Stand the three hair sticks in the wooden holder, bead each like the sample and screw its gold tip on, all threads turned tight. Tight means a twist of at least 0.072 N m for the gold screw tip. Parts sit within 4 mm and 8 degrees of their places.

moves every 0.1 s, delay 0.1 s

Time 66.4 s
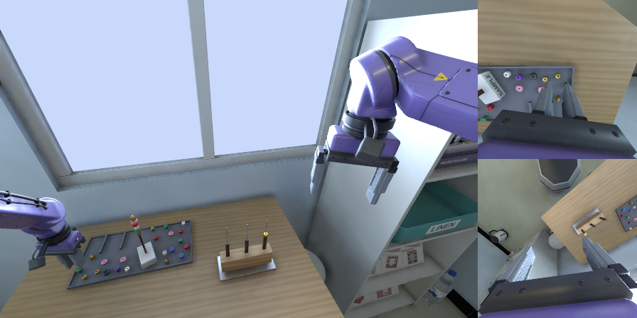C531 R552564323500600500403500524094e597529255 L371658341500600499400500495023e398543288

L502524500
hold
L501504500500500500500
hold
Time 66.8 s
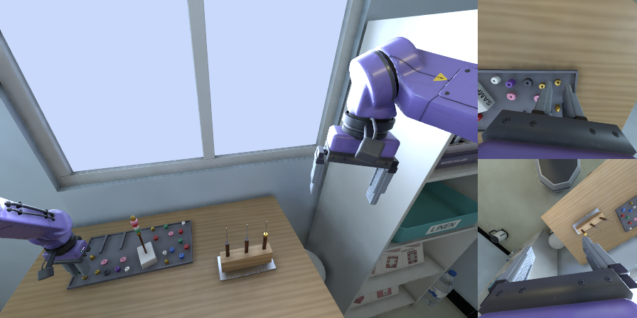C531 R552564323500600500403500524094e597529255 L372664341500600500400500494023e397547290

hold
hold
L500502499500498500500
L500506499500496500500
L499513499500494500500
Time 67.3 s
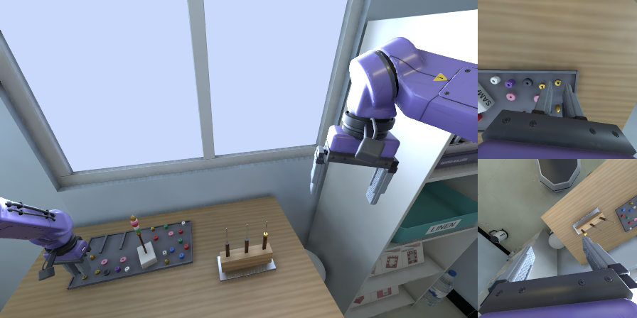C531 R552564323500600500403500524094e597529255 L371664341500600500400500493023e397547291

L499518499500494500500
L499519500
L500516500
L500510500
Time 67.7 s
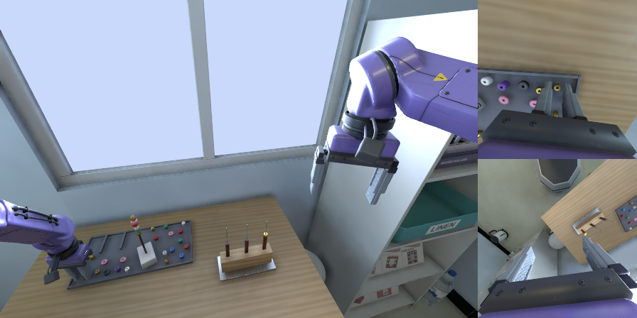C531 R552564323500600500403500524094e597529255 L371670340500600499401500487023e397551293

hold
hold
hold
L500500500500500500477
hold
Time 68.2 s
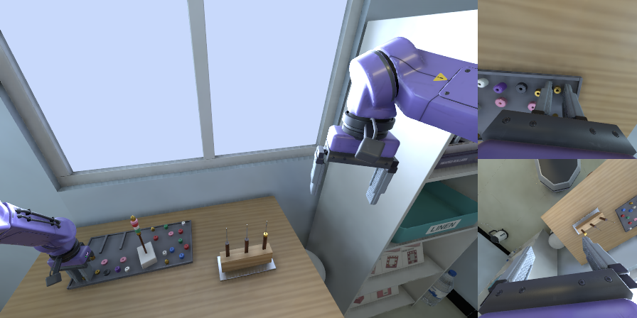C531 R552564323500600500403500524094e597529255 L371671340500600500401500487013e396552293

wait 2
L500499500
L500494500
L500485500
L501469500
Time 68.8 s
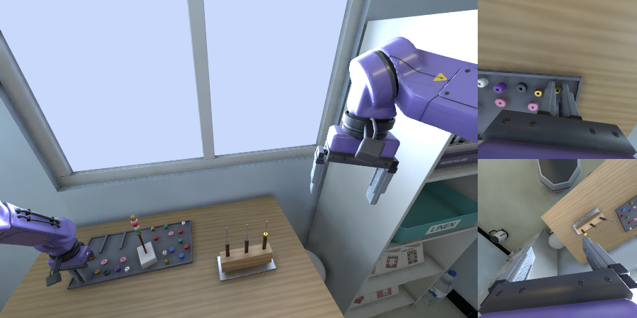C531 R552564323500600500403500524094e597529255 L371670340500600500401500487013e397551292

L503454500500501500500
L516445501500502500500
L532444503500504499500
L548450504500505499500
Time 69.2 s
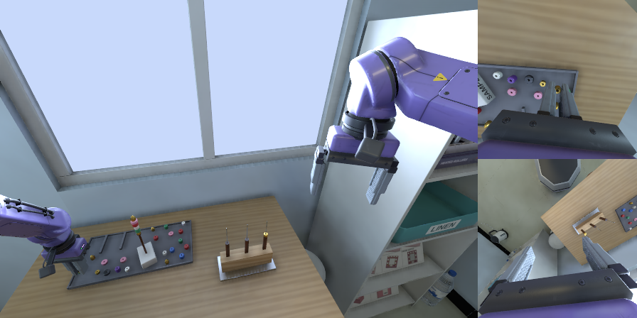C531 R552564323500600500403500524094e597529255 L374657341500600500401500489013e401540288

L559457506500505500500
L566464506499505500500
L570469507499505500500
L571472507499505499500
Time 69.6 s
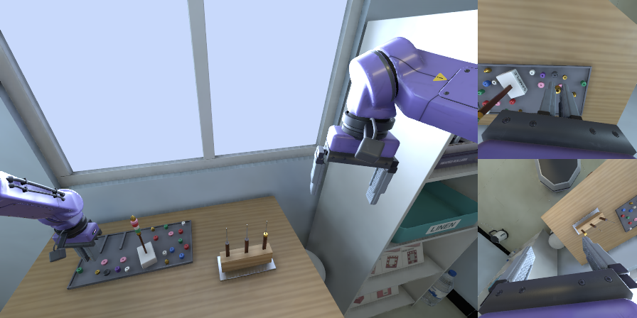C531 R552564323500600500403500524094e597529255 L391643343500600500400500494013e412528286

L572473506500505499500
L572474506500504499500e534481493
L573474506500504500500e534484493
L573475507499504500500e534486494
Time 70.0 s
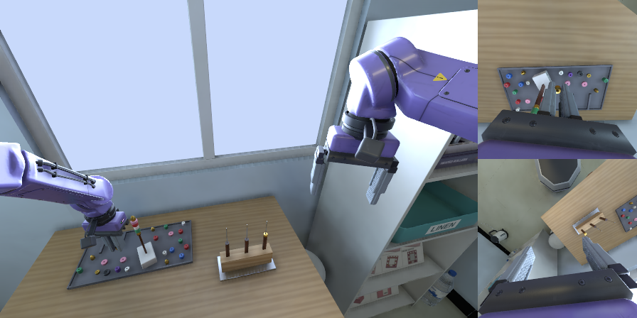C531 R552564323500600500403500524094e597529255 L413635345500600500400500499013e424522284

L573475507500505499500e535488495
L572475507500505499500e534490495
L572475507500505499500
L572474507500505499500
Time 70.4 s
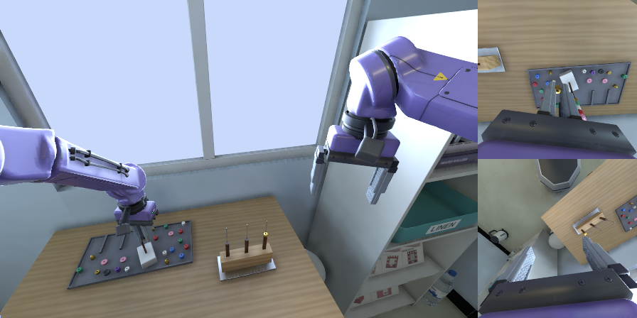C531 R552564323500600500403500524094e597529255 L436627347500600500400500504013e435518282

L572474507
L573474507500504499500
L572475507500504500500
L572475507500505500500
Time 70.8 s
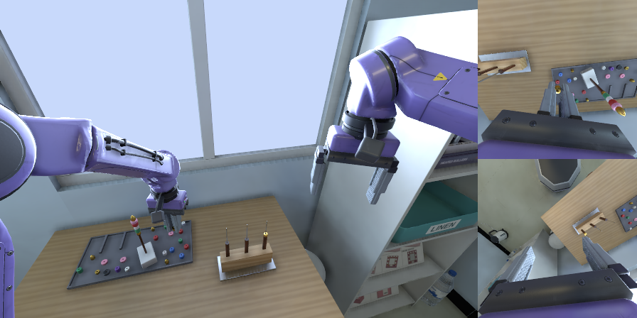C531 R552564323500600500403500524094e597529255 L459618350500600500400500508013e446517281

L572475506499505500500
L572476506499505499500
L573478507500505499500
L574482507500505499500
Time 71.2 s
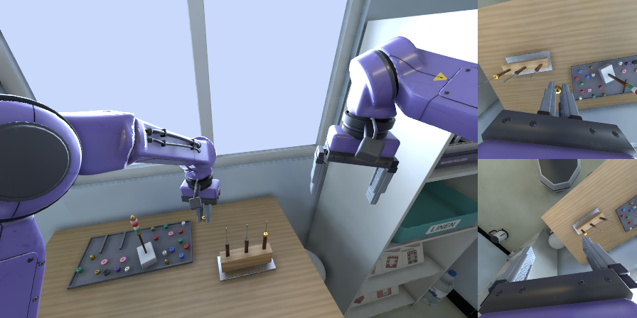C531 R552564323500600500403500524094e597529255 L481611352500600500401500513013e456519282

L573489507500505499500
L563505506500506499500
L549520504500505499500
L530528502500504499500
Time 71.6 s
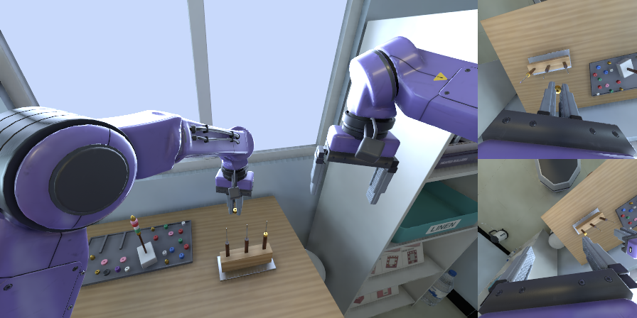C531 R552564323500600500403500524094e596529255 L505609355500600499402500520013e466525286

L514527501
L504518501
hold
hold
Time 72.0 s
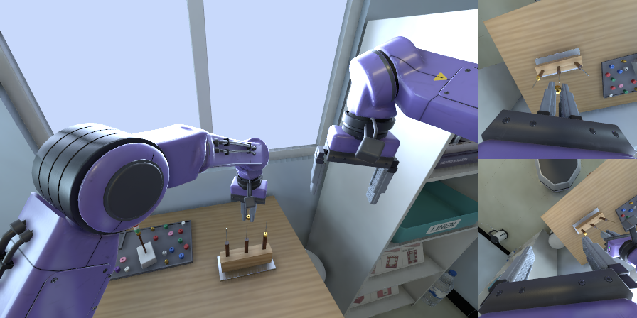C531 R552564323500600500403500524094e597529255 L509616355501600499402501522013e469528289

hold
hold
L498505500
L497510499501500501500
L496514499
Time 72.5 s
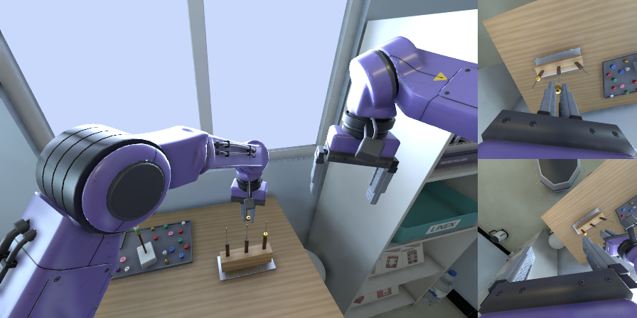C531 R552564323500600500403500524094e597529255 L508617355501600500402501522013e469528289

L497516499
L499515500
L500515500
L500519500
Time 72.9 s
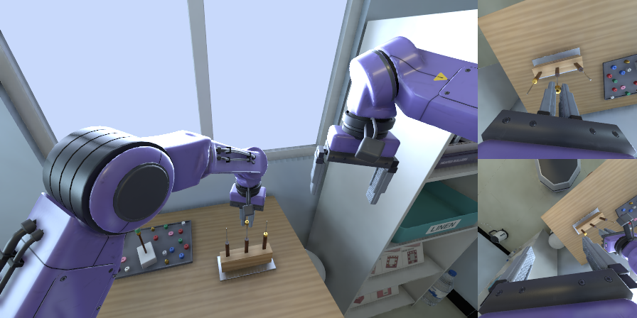C531 R552564323500600500403500524094e597529255 L507622355500600500402500522013e470529290

L500526500
L500532499
L501534500
L501531499
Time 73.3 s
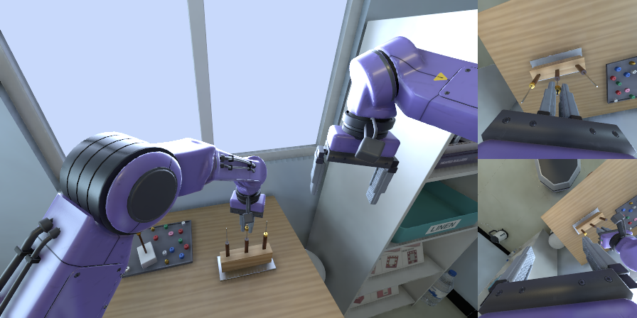C531 R552564323500600500403500524094e597529255 L507630355500600500402500522013e472533292

L501526500
L500518500
L500512500
hold
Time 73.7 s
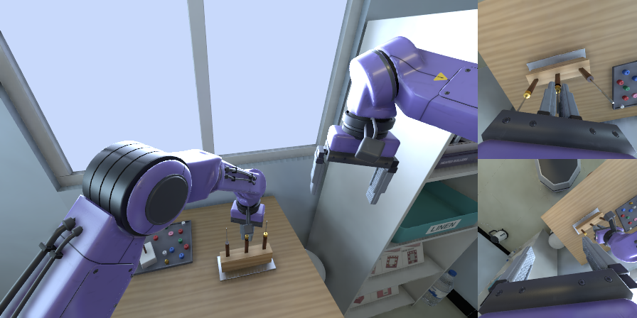C531 R552564323500600500403500524094e597529255 L508638355500600500402500522013e473536295

hold
hold
hold
L500500499500500500510
hold
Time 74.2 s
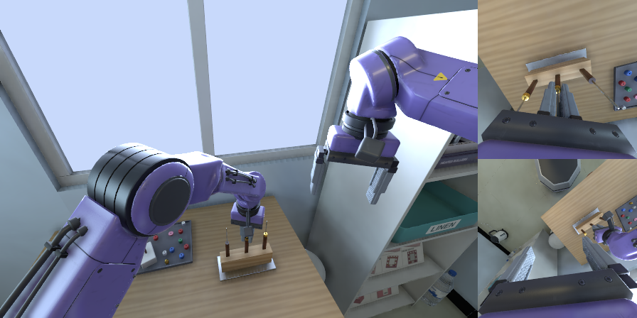C531 R552564323500600500403500524094e597529255 L508639355500600501402500522013e473536295

hold
hold
L500496500
L500490500
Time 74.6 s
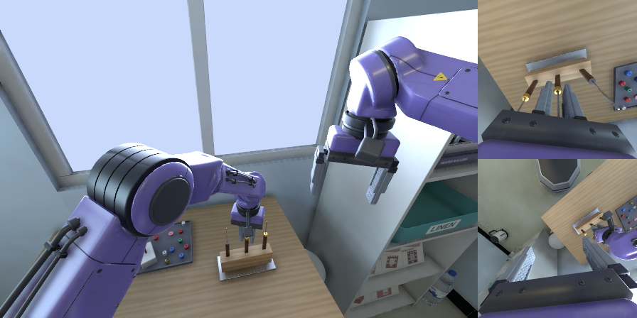C531 R552564323500600500403500524094e597529255 L508639355500600501402500522023e474536295

L500478500
L500463500
L499448500
L499436500
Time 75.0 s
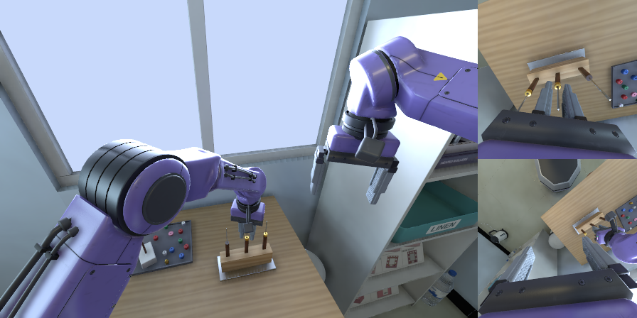C531 R552564323500600500403500524094e597529255 L508632355500600501402500522023e472532292

L488438499499498500497
L469450498499497500500
L449469496499496500500
L435486495500496500500
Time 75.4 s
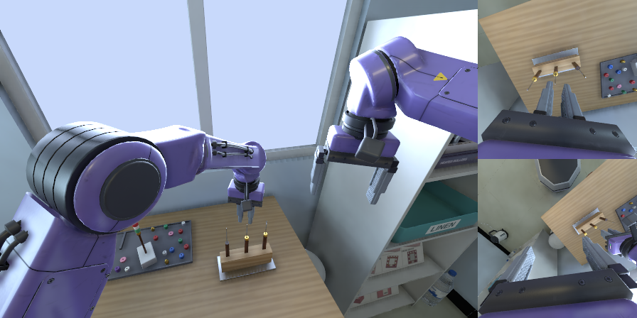C531 R552564323500600500403499524094e596529255 L503613355500600500402500520020e465524286

L429499495500496500500
L427507494500496500500
L428512494499496501500
L428514494499496501500
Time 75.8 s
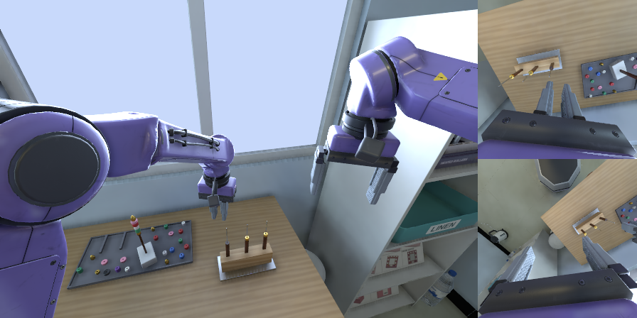C531 R552564323500600500403500524094e597529255 L481612353500600501401500515020e453518283

L428515495
L427516495500497500500
L427516495500497500500
L427516494500496501500
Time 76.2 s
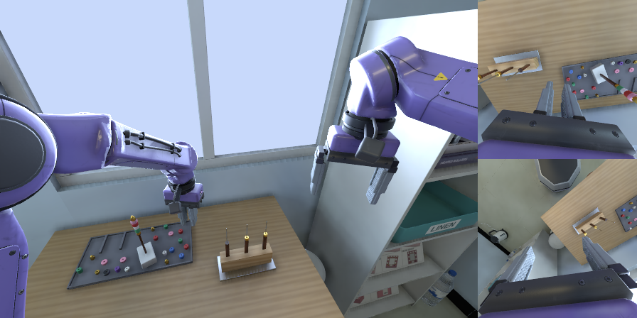C531 R552564323500600500403500524094e597529255 L458617351500600500401500512020e442517282

L428515494500496501500
L428516494500496501500
L428516495500496501500
L427516495
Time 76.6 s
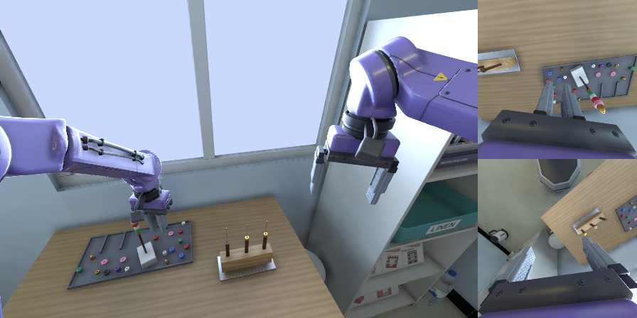C531 R552564323500600500403500524094e597529255 L435622349500600500400500508020e431518282

L427516495500497501500
L427516495500497500500
L428518495500496500500
L430522495500496500500
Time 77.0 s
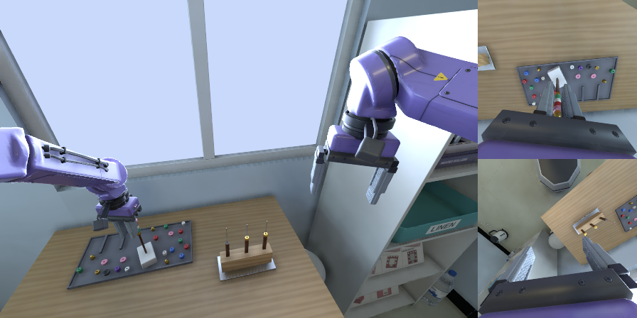C531 R552564323500600500403500524094e597529255 L413627348500600500400500504020e420522282

L432528495500496501500
L435534495500496501500
L442543495500496501500
L451552496501495501500
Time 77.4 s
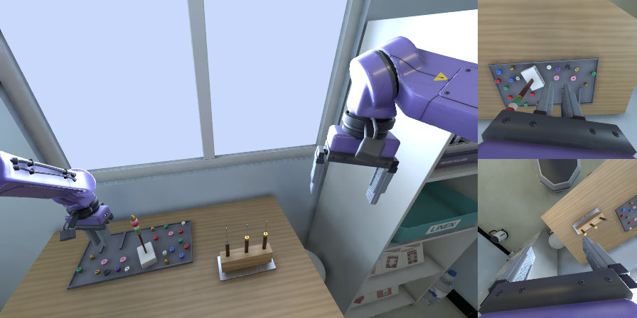C531 R552564323500600500403500524094e597529255 L391636346501600500400501500020e409529285

L463558497501495501500
L476561499
L488554500500497501500e485535518
L496542500e490527514
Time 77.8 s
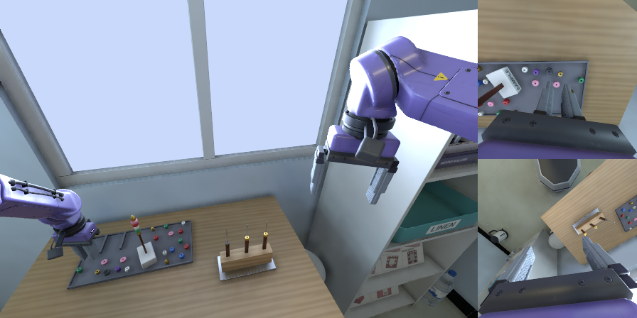C531 R552564323500600500403500524094e597529255 L380654345500600500400500495020e403541291

L500527500e494517508
Le498509504
L501505500501500500500
hold
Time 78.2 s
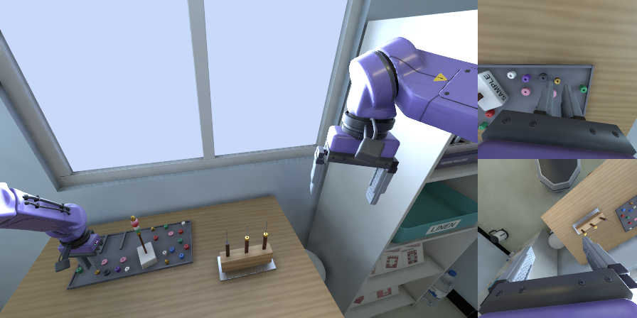C531 R552564323500600500403500524094e597529255 L379663345500600500400500494020e401546293

hold
L500500500
L500501500
L500505499
L500511499
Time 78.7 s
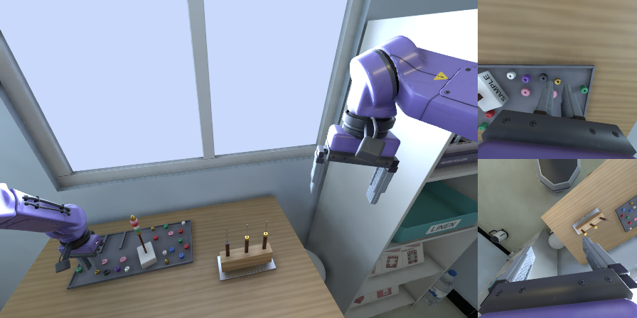C531 R552564323500600500403500524094e597529255 L379663345500600500400500494020e401546293

L500517498
L500521499
L499519499
L500514500
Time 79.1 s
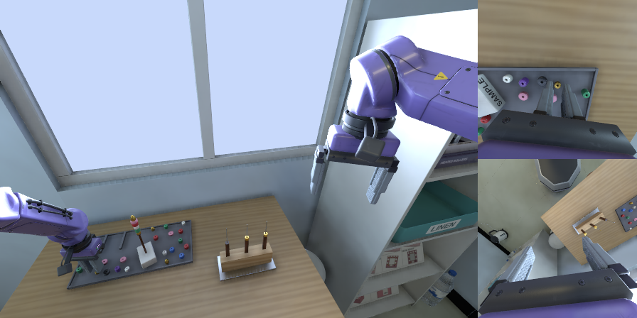C531 R552564323500600500403500524094e597529255 L379668345500600500400500494020e400550295

L500508500
hold
L500502500
hold
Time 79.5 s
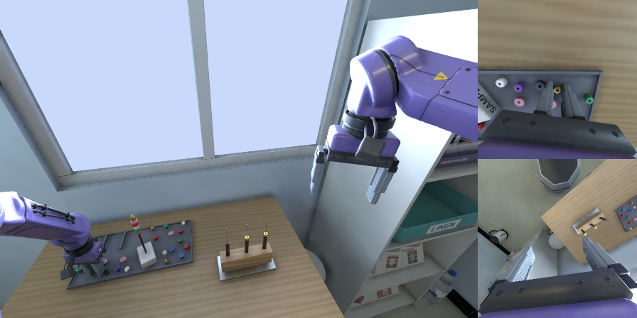C531 R552564323500600500403500524094e597529255 L379671345500600500400500494020e400551296

L500501500500500500481
L500500500
hold
hold
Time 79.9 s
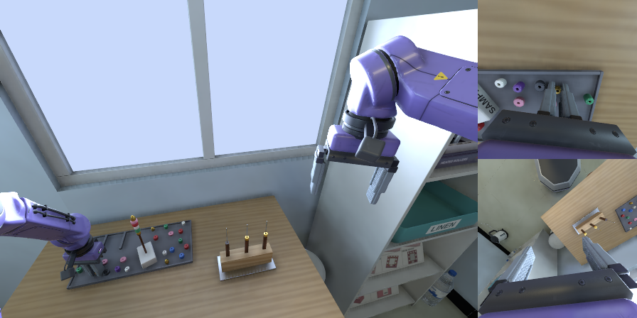C531 R552564323500600500403500524094e597529255 L379671345500600500400500494012e400551296

L500498500
L500493500
L502486500
L513477499
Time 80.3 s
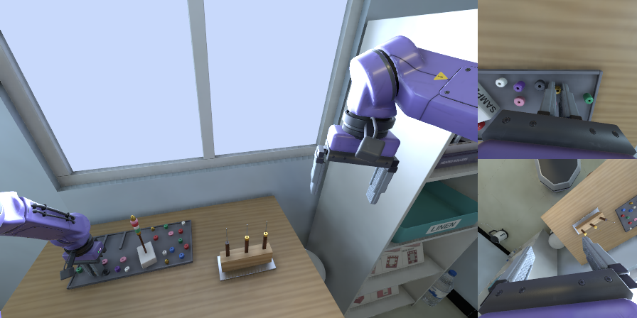C531 R552564323500600500403500524094e597529255 L379670345500600500400500494012e400550295

L527471497
L546473496
L560479493499500500500
L569484490
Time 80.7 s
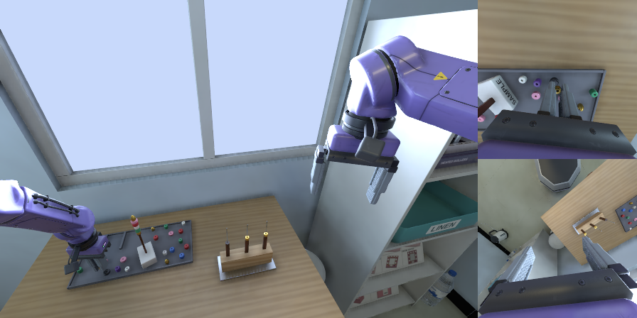C531 R552564323500600500403500524094e597529255 L391662344499600501400499494012e407541295

L572486487
L572482483
L571478482
L569472486
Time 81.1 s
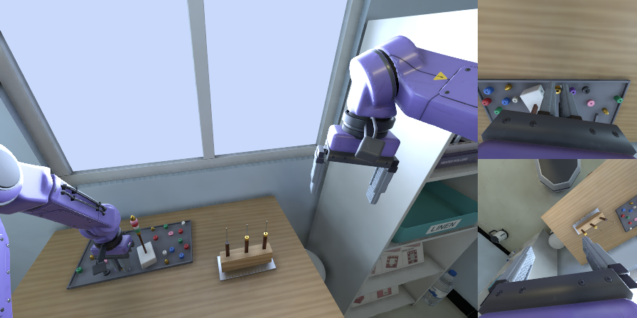C531 R552564323500600500403500524094e597529255 L413656340499600500400499494012e421531294

L568469493
L568466501
L568465506
L567464510
